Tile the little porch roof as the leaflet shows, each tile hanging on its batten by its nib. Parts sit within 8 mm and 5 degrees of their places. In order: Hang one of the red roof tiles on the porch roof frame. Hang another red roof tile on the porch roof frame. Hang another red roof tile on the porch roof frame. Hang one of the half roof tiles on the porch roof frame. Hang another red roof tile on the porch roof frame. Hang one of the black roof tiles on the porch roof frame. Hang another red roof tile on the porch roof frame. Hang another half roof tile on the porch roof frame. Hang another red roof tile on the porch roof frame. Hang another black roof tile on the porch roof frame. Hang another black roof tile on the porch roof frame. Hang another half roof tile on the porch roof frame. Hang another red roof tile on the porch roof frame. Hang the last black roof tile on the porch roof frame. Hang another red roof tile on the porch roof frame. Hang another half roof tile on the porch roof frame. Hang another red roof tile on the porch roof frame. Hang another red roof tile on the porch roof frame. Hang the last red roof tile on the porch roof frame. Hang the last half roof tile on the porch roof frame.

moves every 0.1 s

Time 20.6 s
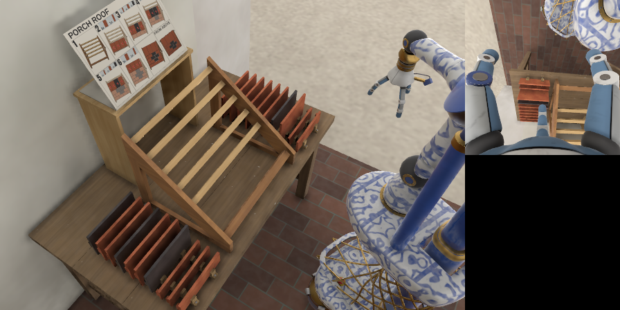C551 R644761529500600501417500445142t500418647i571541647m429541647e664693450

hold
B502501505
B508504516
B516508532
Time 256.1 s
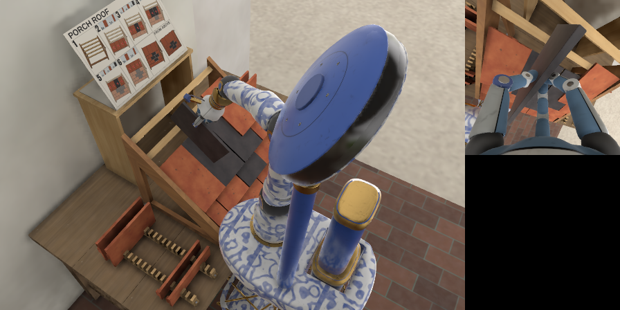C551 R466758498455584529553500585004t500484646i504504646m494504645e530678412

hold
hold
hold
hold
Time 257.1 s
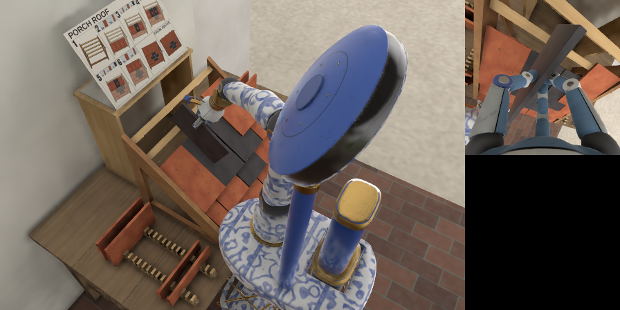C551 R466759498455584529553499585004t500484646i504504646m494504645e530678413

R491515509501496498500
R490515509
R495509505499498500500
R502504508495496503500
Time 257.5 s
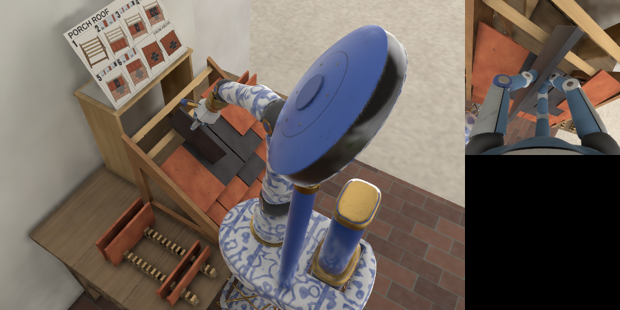C551 R463765501455585526549499587003t500483646i503504646m494504645e528678421

R508502515490492507500
R510503520487490509500
R509503521486490509500
R507504521486490509500
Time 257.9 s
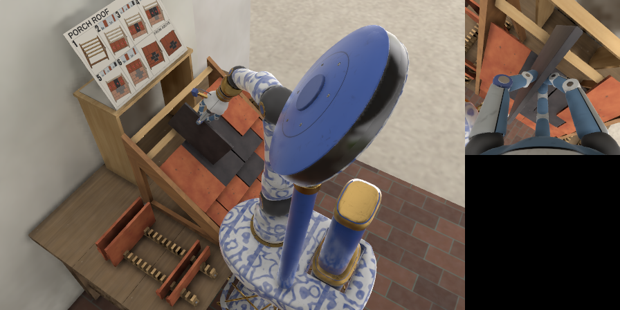C551 R466766507445583506537518591003t500484646i503504646m494504645e526679435

R506506522487490509500
R506509523487490509500
R505512524486490509500
R504515525486491510500
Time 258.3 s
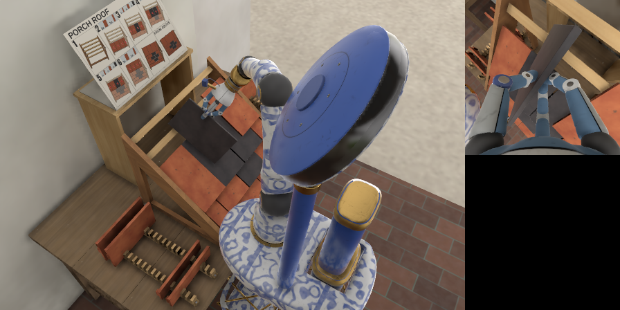C551 R469770518435573479518542589003t500484646i503504646m494504645e526687457

R502517525486491510500
R500520524486490509500
R498522524487490509500
R496524523487491509500
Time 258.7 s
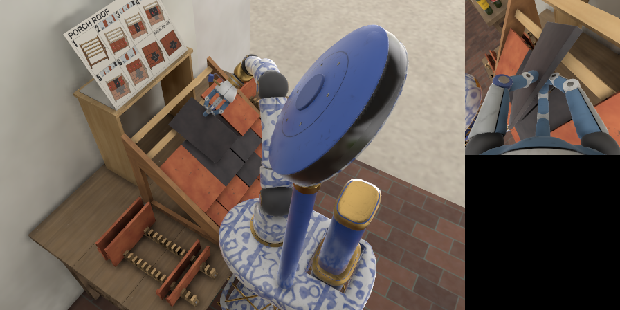C551 R469777526432560458501558582004t500485645i504505646m494505645e527704480

R494525520487491509500
R492527517487490509500
R493527513488491508500
R498521505492495505500
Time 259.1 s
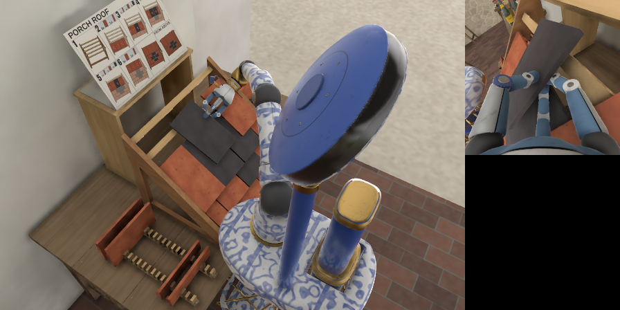C551 R467787533433542439483571568004t500486644i503506647m494506645e525732498

R504511497t500526484i468477465m532479468
R506504495
R504503497
hold
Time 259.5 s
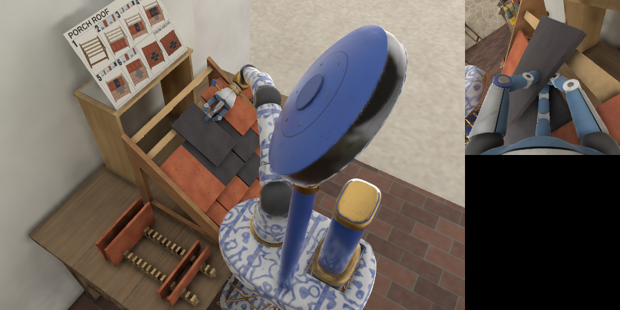C551 R468790532433539437480573565004t500486644i504507647m494507646e526735499

Ri467477464
hold
hold
R501501500499502498500t500514493i481486485m518488486
R500500500497503497500t500500499i499500500m501500500
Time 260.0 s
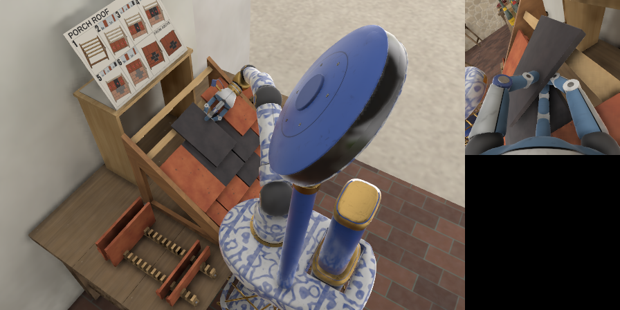C551 R468790532433539437482574565005t500486644i504507647m494507646e526734499

R500499499t500499500i501500500m499500500
Rt500499500i501500499m499500499
Rt500498500m498500499
R501500501t500497500i501500499m497500499
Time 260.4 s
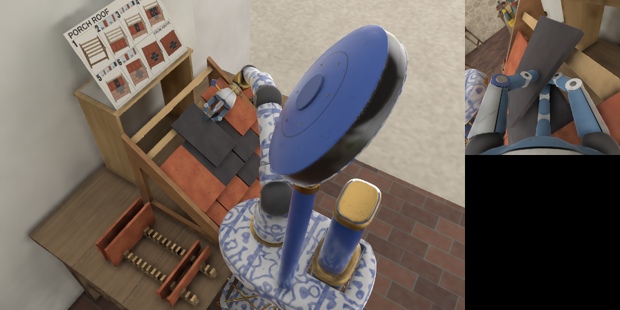C551 R468790532432539437484575564010t500484644i507509648m493509646e526733498

R506500502t500489501i510504499m486505500
R511500503501501500500t500483502i521508499m478508500
R519503503503502499500i523508498m476509500
R523506502504503497500t500493501i514505499m480508499
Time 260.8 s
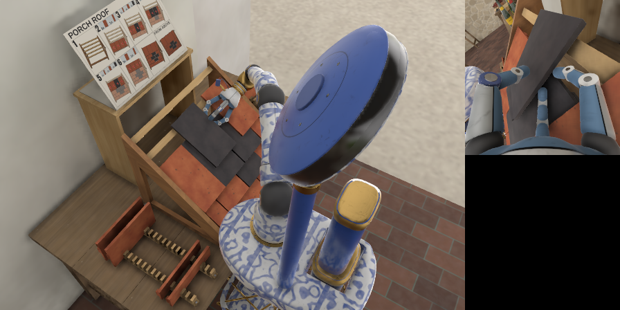C551 R473791533432541440486574566047t500467646i526516646m473515645e528733498

R524507501506504496500t500500501i504501500m486506500
R521507502507505496500t500503501i499499501
R513505501i498499501m497503501
Rm500502501
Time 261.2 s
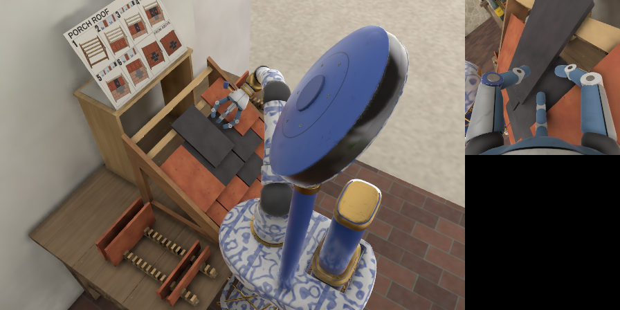C551 R481794534430548447493569572052t500469647i527516647m465517645e532726495

Ri499499500m502502501
Rm504502501
R501498501t500495500i504502500m500504501
R506490501501500499500t500489500i509505500m495508501
